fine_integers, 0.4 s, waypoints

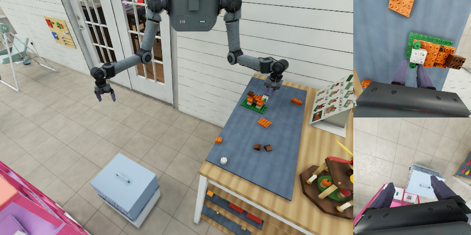R 415 -602 916, 0 0 -100, 0 100 0, 94. L 404 511 971, 0 0 -100, -57 -82 0, 28. Base. Camera 1385 -20 1698, -71 -6 -70, -6 100 -2
41495,-60204,91639,-1,-31415,2,9400,40352,51101,97054,29986,-9324,16,2756,0,0,0

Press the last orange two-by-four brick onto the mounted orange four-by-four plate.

41497,-60199,91631,-1,-31415,2,9400,40247,51654,99450,29989,-9323,19,2756,10,-4,0
